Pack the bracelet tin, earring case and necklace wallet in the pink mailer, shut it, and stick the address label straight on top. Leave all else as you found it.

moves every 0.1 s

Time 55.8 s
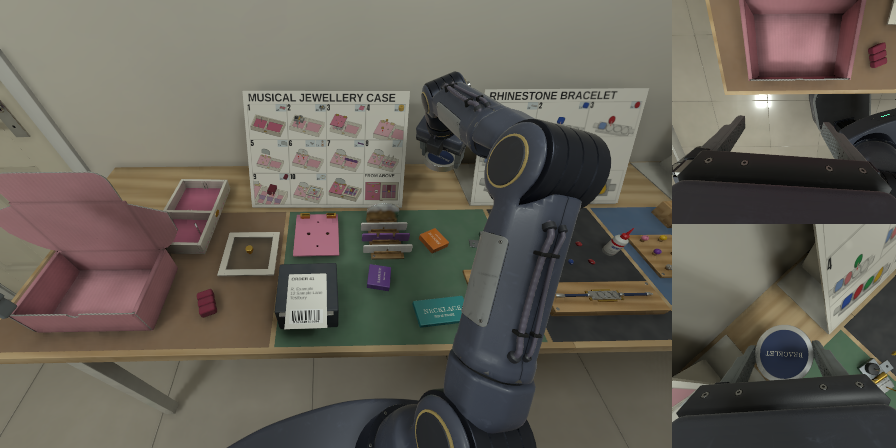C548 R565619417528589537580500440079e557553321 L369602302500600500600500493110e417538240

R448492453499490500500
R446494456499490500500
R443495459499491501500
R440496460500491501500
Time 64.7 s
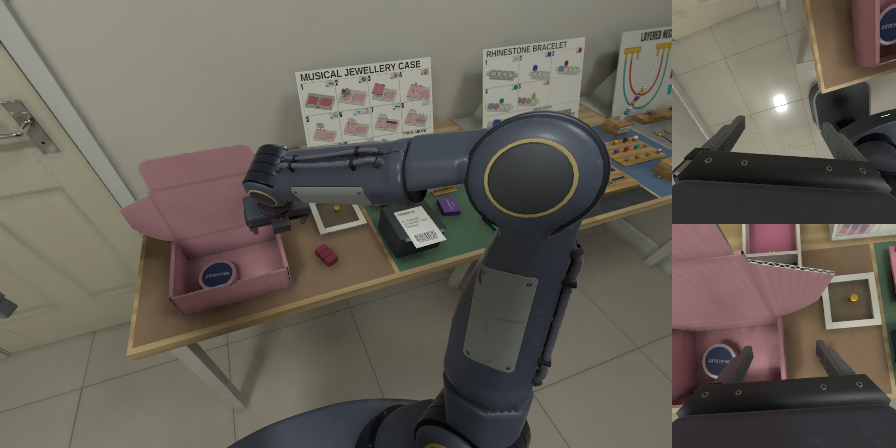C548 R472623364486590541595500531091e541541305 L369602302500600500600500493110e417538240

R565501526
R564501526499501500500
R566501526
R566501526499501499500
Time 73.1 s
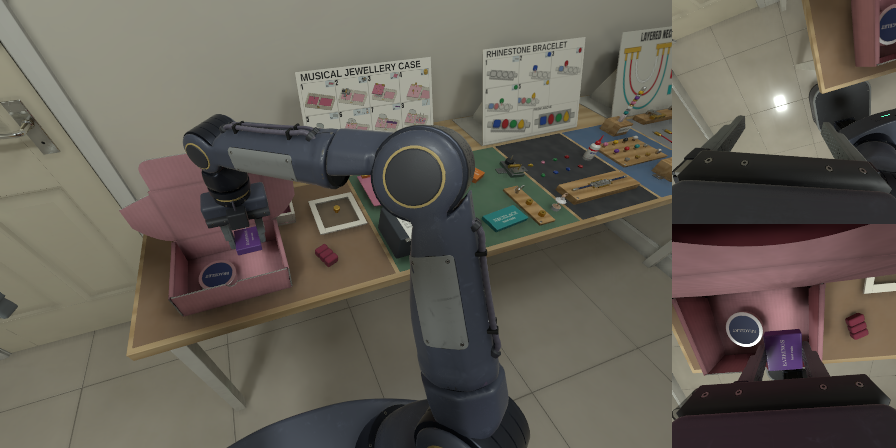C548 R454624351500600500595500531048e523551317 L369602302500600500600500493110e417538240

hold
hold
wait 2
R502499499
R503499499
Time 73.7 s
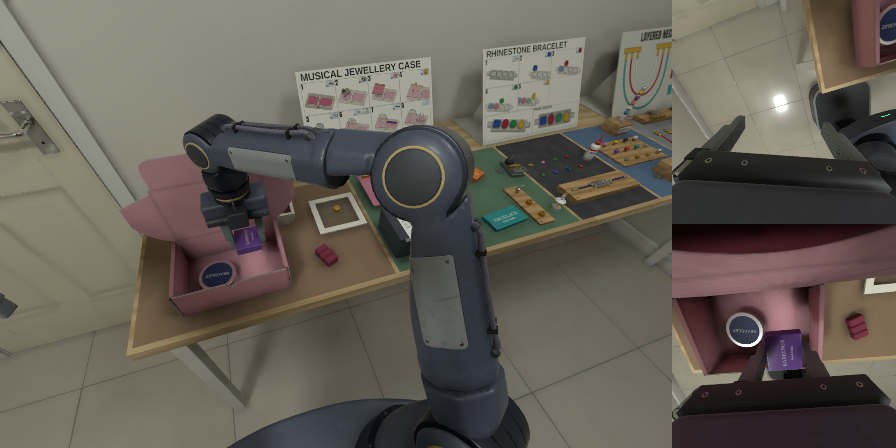C548 R454624351500600500595500531048e523551317 L369602302500600500600500493110e417538240

hold
hold
R501500500
hold
R500507502
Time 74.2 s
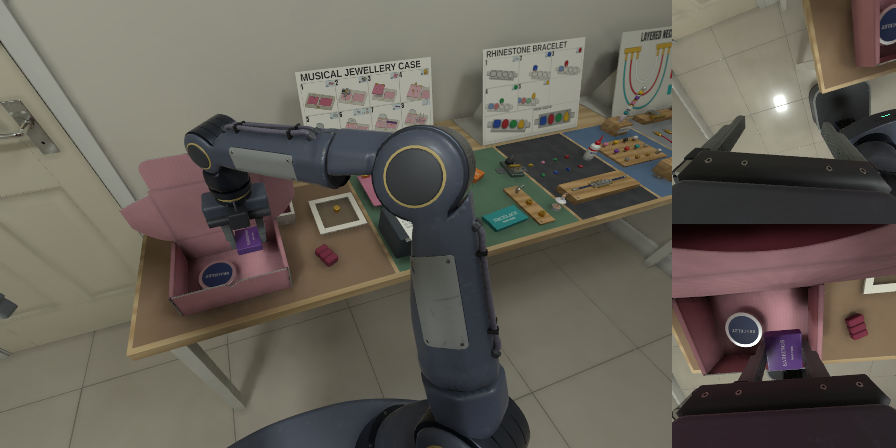C548 R454624351500600500595500531048e523551317 L369602302500600500600500493110e417538240

R499520506
R499533507
R499540503
R500539500
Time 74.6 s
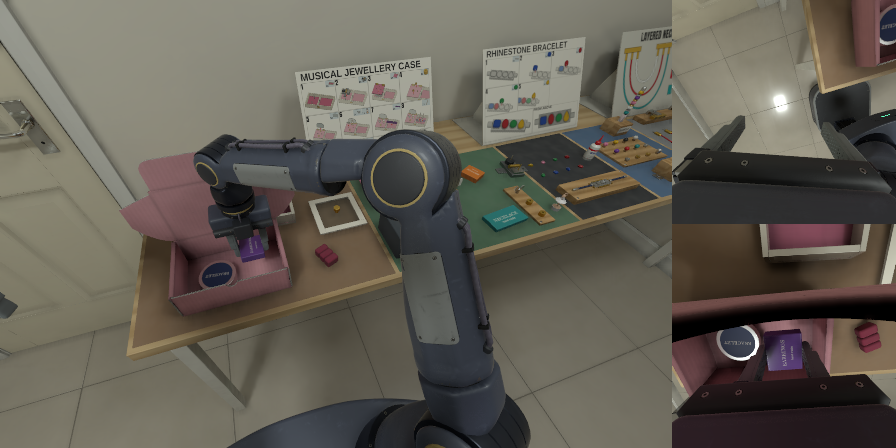C548 R453636354500600500595500531048e520555320 L369602302500600500600500493110e417538240

R501533499
R502526500
R501519499
R501512499
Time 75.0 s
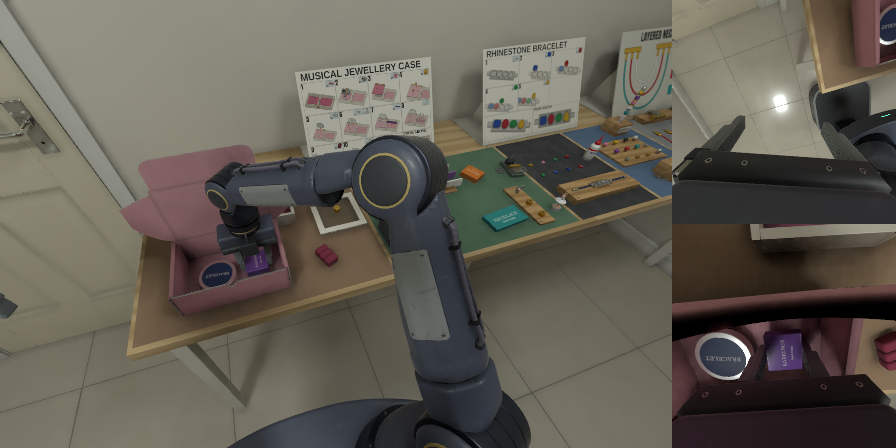C548 R453647354500600500595500531048e518558323 L369602302500600500600500493110e417538240

R501505499
hold
hold
R501499500500500500512
hold
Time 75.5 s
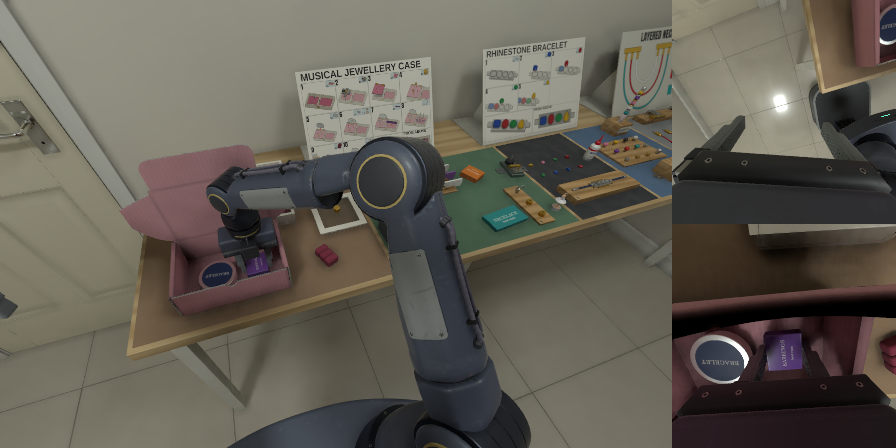C548 R453650354500600500595500531048e518559323 L369602302500600500600500493110e417538240

hold
hold
hold
hold
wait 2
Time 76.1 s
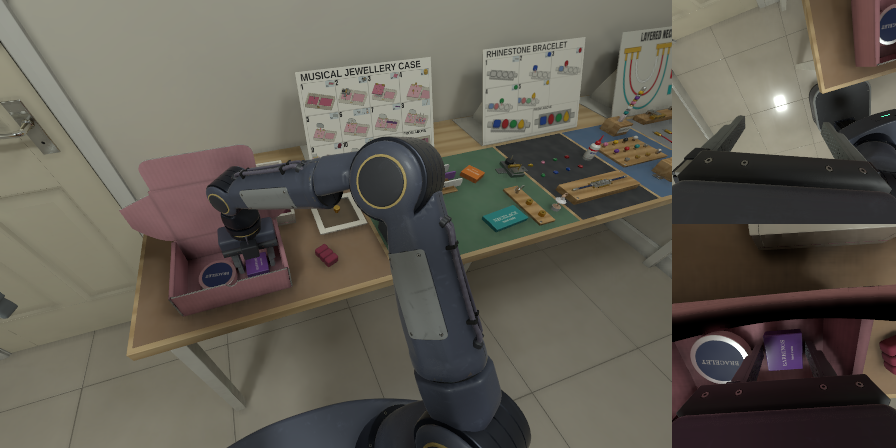C548 R453650354500600500595500531060e518559323 L369602302500600500600500493110e417538240

R501481499
R501462499
R502448499
R506447500500501500500
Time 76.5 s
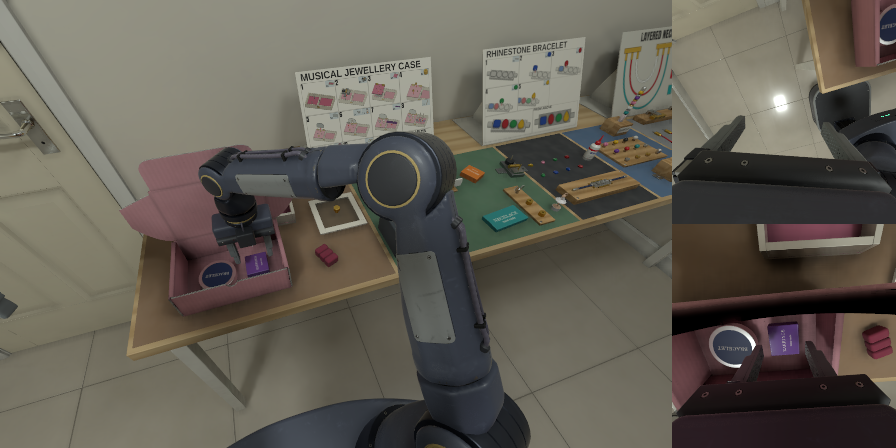C548 R453637354500600500595500531060e520555320 L369602302500600500600500493110e417538240

R522455504500505500500
R541468509500511500500e533486491
R557484513500515500500
R564495514500517500500
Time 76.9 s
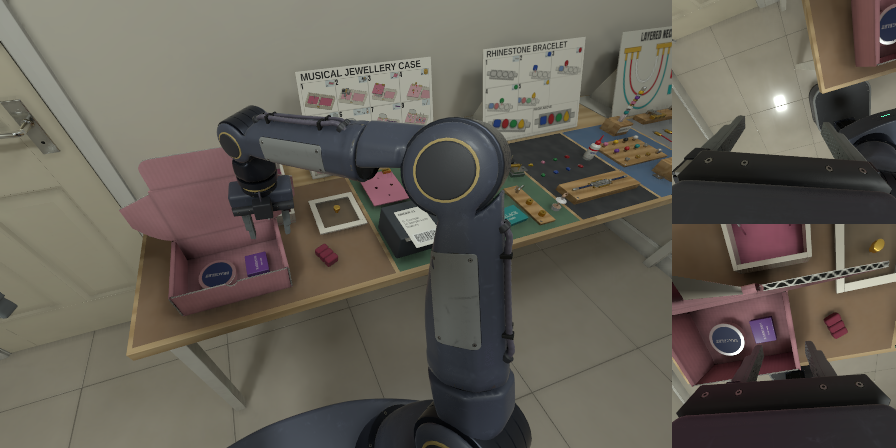C548 R468623357500600500598500518060e533548315 L369602302500600500600500493110e417538240

R566500514500517500500
R566500514500517500500
R568500515500518499500
R566500515500517499500
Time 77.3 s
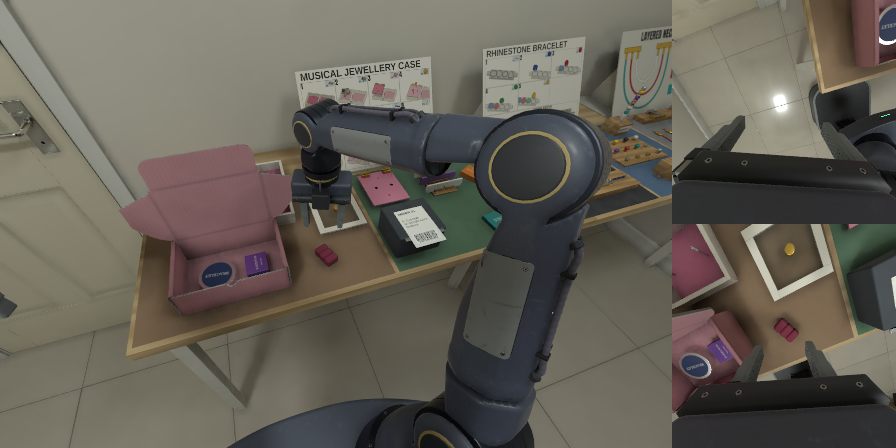C548 R496623364500600501600500492060e548544309 L369602302500600500600500493110e417538240

R565500515500516500500
R566501515500516500500
R567501515500515500500
R565501515500514500500
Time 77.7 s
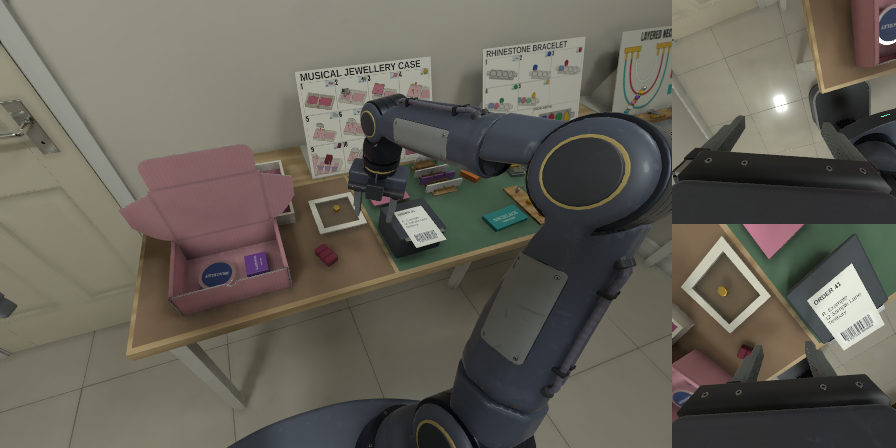C548 R523623371500600500595501470060e558542304 L369602302500600500600500493110e417538240

R566501515500513500500
R566502515500513499500
R565502515500513499500
R565502515500514500500
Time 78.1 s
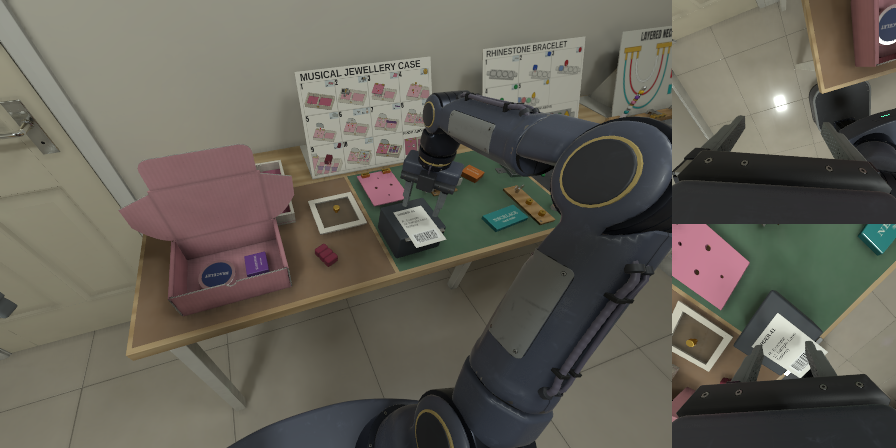C548 R551624378500600500588500452060e564544303 L369602302500600500600500493110e416538240

R565503514500516500500
R566504513500517499500
R566504512500519499500
R567505511500522500500
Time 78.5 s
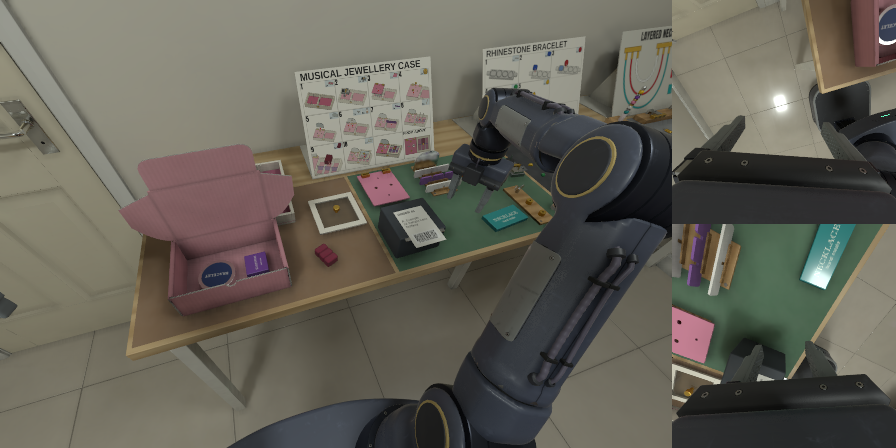C548 R578626384500600500573500432060e568548309 L369601302500600500600500493110e416538240

R566505511501523500500e518520519
R563505511501521499500
R558504509500519499500
R547504507500516500500
